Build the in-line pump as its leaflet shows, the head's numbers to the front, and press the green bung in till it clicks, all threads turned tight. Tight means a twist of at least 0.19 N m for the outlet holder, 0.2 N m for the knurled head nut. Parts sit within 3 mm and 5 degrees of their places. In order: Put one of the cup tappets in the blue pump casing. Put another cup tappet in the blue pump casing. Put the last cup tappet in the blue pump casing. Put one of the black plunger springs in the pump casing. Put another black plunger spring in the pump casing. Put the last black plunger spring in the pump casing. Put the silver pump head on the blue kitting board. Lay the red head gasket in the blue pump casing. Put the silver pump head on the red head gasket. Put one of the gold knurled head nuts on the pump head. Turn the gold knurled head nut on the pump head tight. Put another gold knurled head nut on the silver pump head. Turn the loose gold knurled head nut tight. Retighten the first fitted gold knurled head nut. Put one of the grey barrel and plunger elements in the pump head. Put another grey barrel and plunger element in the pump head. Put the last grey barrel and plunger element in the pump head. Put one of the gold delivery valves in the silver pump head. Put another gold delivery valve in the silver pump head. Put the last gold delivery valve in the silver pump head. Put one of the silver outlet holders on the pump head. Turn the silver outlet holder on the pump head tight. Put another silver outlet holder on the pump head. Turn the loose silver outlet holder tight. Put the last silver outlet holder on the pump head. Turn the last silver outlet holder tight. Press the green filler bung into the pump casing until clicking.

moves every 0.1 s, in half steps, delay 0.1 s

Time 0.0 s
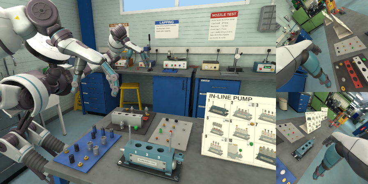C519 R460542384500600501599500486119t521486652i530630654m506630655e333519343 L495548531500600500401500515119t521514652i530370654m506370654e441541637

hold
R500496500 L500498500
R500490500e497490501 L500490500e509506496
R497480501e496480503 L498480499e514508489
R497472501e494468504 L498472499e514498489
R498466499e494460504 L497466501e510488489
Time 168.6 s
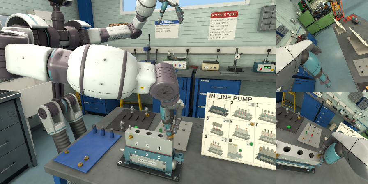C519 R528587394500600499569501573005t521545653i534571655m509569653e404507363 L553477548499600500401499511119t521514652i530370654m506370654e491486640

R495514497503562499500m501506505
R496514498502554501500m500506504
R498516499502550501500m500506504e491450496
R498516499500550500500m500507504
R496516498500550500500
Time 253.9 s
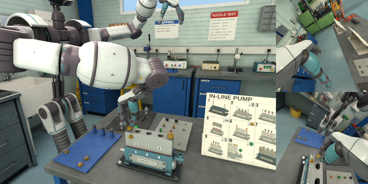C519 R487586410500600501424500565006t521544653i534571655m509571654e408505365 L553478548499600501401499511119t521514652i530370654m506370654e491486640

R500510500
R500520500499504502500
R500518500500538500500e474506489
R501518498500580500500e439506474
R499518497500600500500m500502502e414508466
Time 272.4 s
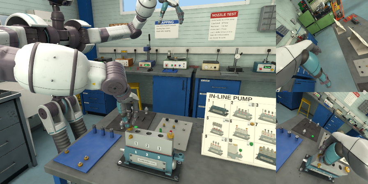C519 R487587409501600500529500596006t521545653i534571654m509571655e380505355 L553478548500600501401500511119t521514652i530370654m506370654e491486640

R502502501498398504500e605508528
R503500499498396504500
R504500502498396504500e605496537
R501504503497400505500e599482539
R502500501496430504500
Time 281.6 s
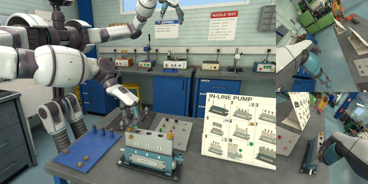C519 R488587411503600498580496441008t521545653i533571655m510575656e377507354 L553478549499600500401499511119t521514652i530370654m506370654e491486640

Rm499498502
R486530493
R487520494m499497502
R488512492m498496501
R488504492504502506500m498495500
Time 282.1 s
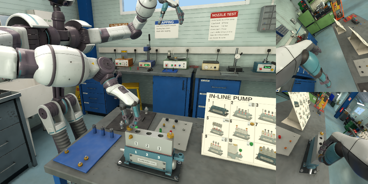C519 R487587411502600499580498440008t521545653i533571655m509575657e377507354 L554478548499600500401499511119t521514652i530370654m506370654e491487640

R490504493502476505500e471486495
R495504497503442504500m500496499e444480492
R496504498502424501500m500498499
R497504496502420501500m501501499
R497506496504426502500m501502499
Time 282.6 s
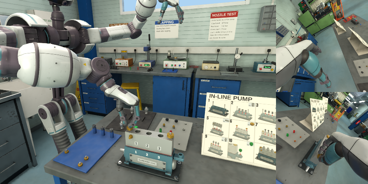C519 R486587410500600498599500487005t521545653i533571655m508569655e365503353 L553477548500600500401500511119t521514652i530370654m506370654e491486640

R502504496504436500500m501502499e479476498
R502504496504442500500
R502502496504444502500e503474499
R501504498504448502500
R503502499502448501500
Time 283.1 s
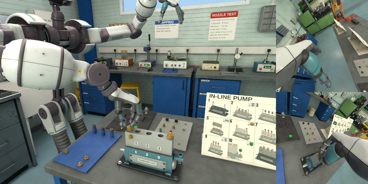C519 R486587410500600499593500537006t521545653i533571655m509571654e363498352 L553478548500600501401500511119t521514652i530370654m506370654e491486640

R501508498502462501500
R501512498
R500518500502496501500
R497520501
R496522498
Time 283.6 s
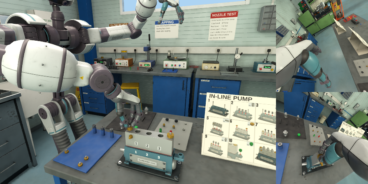C519 R487588410501600499582499557005t521545653i533571655m509570653e366498352 L553478548500600501401500511119t521514652i530370654m506370654e491486640

R495524497m500502502
R495528497m500503503
R495530497
R493532496502510505500i501501500e504500500
R493532496502526505500m501504504e498498499
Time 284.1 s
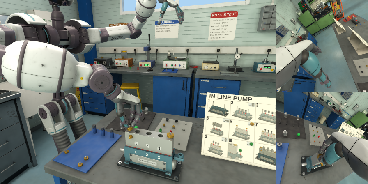C519 R487588410502600499583499556005t521544653i533571655m509569652e366499353 L553478548499600500401499511119t521514652i530370654m506370654e491486640

R493532496502536505500m501505505e496502498
R490532497503538504500t502501500e494508499
R490532497503540504500
R490534497502540505500m500505505
R491534496502540505500t504502500m500505505
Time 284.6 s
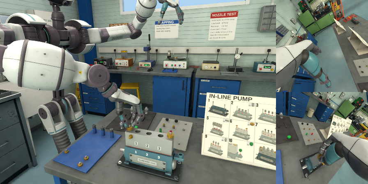C519 R487588410502600499596498528007t519544653i534572655m509571653e364498352 L553478549499600500401499511119t521514652i530370654m506370654e491486640

R491534496502540505500m500504505
R489534495502540505500t504501500m500504505
R489536495502540505500m500503505
R490536493503542504500
R488536492504542506500t499500500e521514502
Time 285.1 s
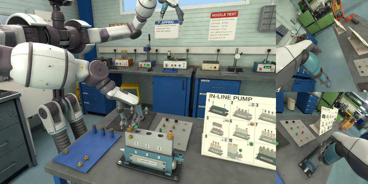C519 R487587411503600499600497494006t523546653i534572655m509573654e365501352 L553478549499600500401499511119t521514652i530370654m506370654e491486640

R488536492504540506500t498499500e526512502
R488538492504540506500m499500504e528516503
R488538492504532506500
Rm499498502
R494522495503506504500i499499500m499492498
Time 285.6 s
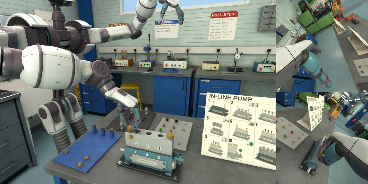C519 R486590411502600499594498465014t523542654i535572655m509580660e370504353 L553479548499600500401499511119t521514652i530370654m506370654e491487640

Rm500494499
R496518496m501495498
Rm501493495
Rm501493495
R499510497i499497499m501493496
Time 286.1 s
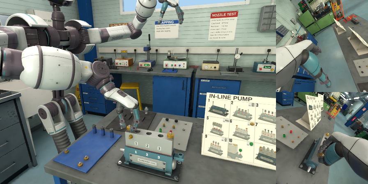C519 R486590410501600499593499463014t522540654i534574656m508576656e370504353 L553478548500600500401499511119t521514652i530370654m506370654e491487640

R502496501m501494497
R501486503t499504499i499495498
R501478503
R501478503500480500500i498494498m500494497
R501480503500448500500t501504500i498493498m500493496e468478497
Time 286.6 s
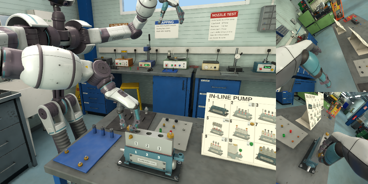C519 R486589410499600500594501465012t521543653i535575655m509575657e370504353 L554478548500600501401499511119t521514652i530370654m506370654e491487640

R496492504500432500500i499494498m500493496e465476498
R496502503500432500500t501500500i500501500m500497498e476482499
R501506498502438501500t500499500i501503501m500502501e489476499
R504506497504444502500t500498500m500503502
R504504497504446502500m500504503
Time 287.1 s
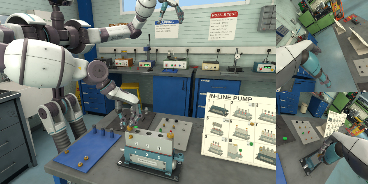C519 R486587410500600499596500527005t522545653i534571654m509570654e364497352 L553478548499600501401499511119t521514652i530370654m506370654e491486640

R502502496502446501500m500502501
R499502497503452499500e515494501
R498508499502472501500
R500514500
R502516501
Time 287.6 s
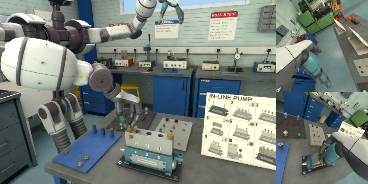C519 R486587410501600499582500557006t522545653i534571654m509571654e366495352 L553478548500600501401499511119t521514652i530370654m506370654e491486640

R498520499
R495524497
R494526495m500503503
R494528495t500501500
R494530495501504503500m500504504
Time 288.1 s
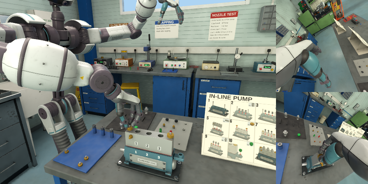C519 R487588410501600499582499557006t521544653i534571654m509569652e367496353 L553478548499600500401499511119t521514652i530370654m506370654e491486640

R494532495501518503500
R493532496502532505500m501505505
R493532496502538505500m501505505
R493532496503538504500m501505505
R491532496503540504500m500506506e496512500
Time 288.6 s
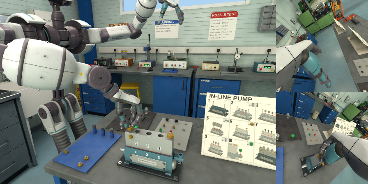C519 R487588410502600499593499538006t519544653i534571654m509570652e365496352 L553479549499600500401499511119t521514652i530370654m506370654e491487640

R491532496502540505500t503502499e500514500
R491534496502540505500t504502500m500506506e503518499
R491534496503540504500e504522500
R490534493503540504500e508524502
R490536493502540505500t502501500m501506506e513520502
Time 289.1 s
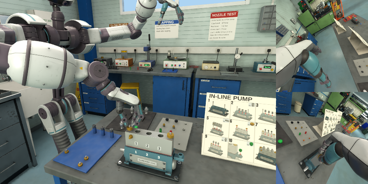C519 R487587411503600499600497501005t522546653i534571654m509572654e365499352 L553478549499600500401499511119t521514652i530370654m506370654e491487640

R490536493502540505500e520518501
R490536493504542506500m500505505e521518502
R490536493504542506500t499499500e526520502
R490538493504538506500t498499500e526514502
R488538492504524506500m499503504
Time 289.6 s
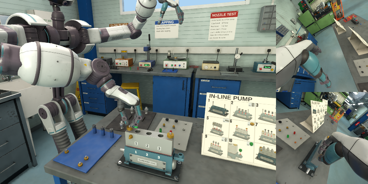C519 R487587412503600499595497468007t522545653i534571654m510573655e371501353 L553479549499600500401499511119t521514652i530370654m506370654e491487640

Rm499502504
hold
Rm499501503
R488536489
R488526487m499500503
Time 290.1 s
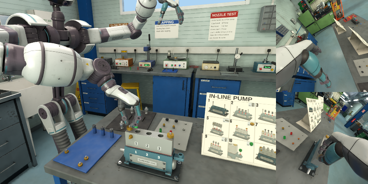C519 R487587412503600498594497465007t521545653i534571654m509574655e372501353 L553478549499600500401499511119t521514652i530370654m506370654e491487640

R490518488
R490510488m499499502
R492504489503496504500m499499501
R494504490503468504500
R495506493501440503500
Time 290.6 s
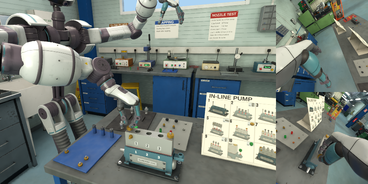C519 R486586411501600499595499469007t521545653i534571654m509574658e370501353 L553478548499600500401499511119t521514652i530370654m506370654e491487640

R497506496501432503500m500499499e470480498
R499506497502436501500m500499499
R501504498504442502500m501499498e497468501
R501506498504446502500
R504502497502448501500
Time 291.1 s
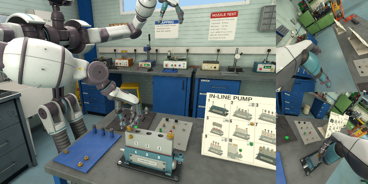C519 R486586410500600499595500532005t521545653i534571654m509571655e365494352 L553478548500600500401500511119t521514652i530370654m506370654e491486640

R500504496502448501500
R501506498502460501500
R500514500502482501500e513500500
R500518500
R498520499
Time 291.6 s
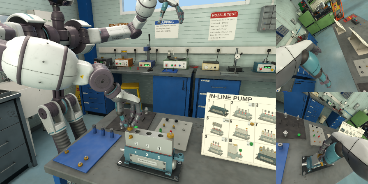C519 R486587410501600500582499557005t521545653i534571654m509570654e367494353 L553478548500600501401500511119t521514652i530370654m506370654e491486640

R496522498m500502501
R494524495501500503500
R494528495
R494530495m500503502
R494532495501510503500m500504503
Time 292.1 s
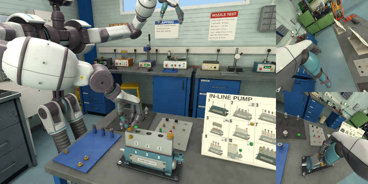C519 R487588410502600500582499557005t521545653i534571654m509570652e368494353 L553478548499600500401499511119t521514652i530370654m506370654e491486640

R496532496501524503500
R494532495500534504500t501499500m500504504
R493532496502538505500
R493532496503540504500m501504504e496510500
R492532494503540504500t503500501m501504505e497514501
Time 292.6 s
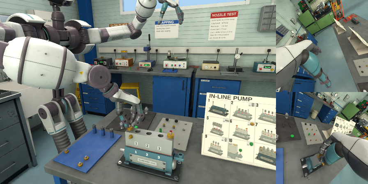C519 R487588411501600499594499535006t519544653i534571654m509571652e366494353 L553478549499600500401499511119t521514652i530370654m506370654e491487640

R491532496501540503500t504500500e500520500
R491534496501540503500t505500500m500504505
R491534496503540504500t505500500m500503505
R490534493504540506500
R490536493502540505500
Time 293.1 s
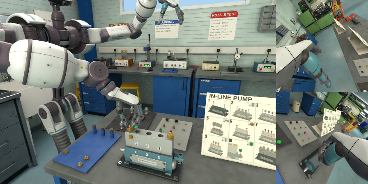C519 R487588411503600499600497502007t524544653i534571654m510572654e366497352 L553478549499600500401499511119t521514652i530370654m506370654e491486640

R490536493502542505500t498500500
R488536492504542506500m499502504e524512501
R488536492504542506500m499501504
R488536489502532505500m498500504
R488538489502518505500
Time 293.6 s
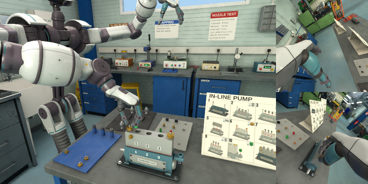C519 R487588411502600498594497466009t522544653i534571654m509577658e371500353 L553479549499600500401499511119t521514652i530370654m506370654e491487640

Rt499500500m499496501
Rm500492497
Rm501493496
Rm501493496
Rm502494496
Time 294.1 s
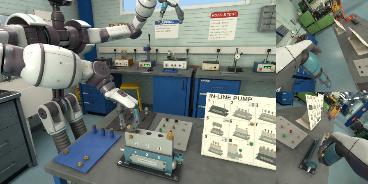C519 R486590410501600499593499464013t522542654i535573655m508576657e372501353 L553478548500600500401500511119t521514652i530370654m506370654e491486640

Rm501494497
hold
Ri498497499
Ri498496499
R498510504m501497499
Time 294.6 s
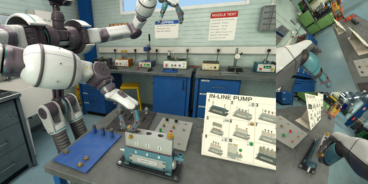C519 R486591410501600499593499463012t521542654i535575655m508573655e372501353 L553478548500600501401500511119t521514652i530370654m506370654e491486640

Rm501497499
Rt500503500
hold
Ri499496499
R498504504
R498486504
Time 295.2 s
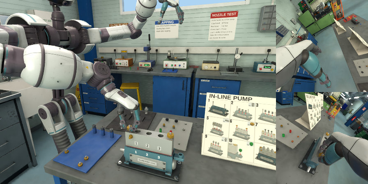C519 R486591410501600499593499463011t521542654i534574655m509574655e372501353 L553478548500600501401499511119t521514652i530370654m506370654e491486640

R502470501502498501500
R510464498502492501500t501503499i499495499m500495498
R523462494500484500500i498494498m500493496
R537484485500474500500i500499500
R549494478500466500500t500499500i500501500m500501500e514484503
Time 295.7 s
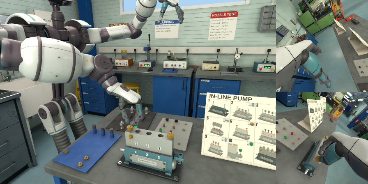C519 R489584409500600500596500472004t522545653i533569654m509570654e371498353 L553477548500600500401500511119t521514652i530370654m506370654e491486640

R556496474502462501500t500499500i501502501m500502501e521480504
R557494475502462501500e525480504
R555496476500464500500e531486505
R552494477501464498500e530486506
R549498478501466498500
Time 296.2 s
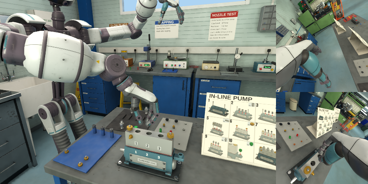C519 R506582403499600500600501509006t522545653i534571655m509571654e379493355 L553478548499600501401499511119t521514652i530370654m506370654e491486640

R549504478501466498500
R551512479502464501500
R556510474500464500500
R557508475500462500500
R552510477500464500500
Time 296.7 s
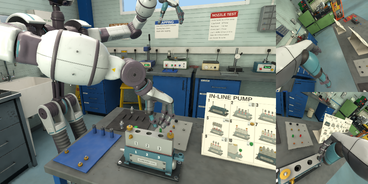C519 R520583397500600500591501542006t522545653i534571655m509571654e392496358 L553478548499600501401499511119t521514652i530370654m506370654e491486640

R546510480500468500500
R535514484500474500500e544528515
R519524494501486498500e527520509
R505530498
R498518499
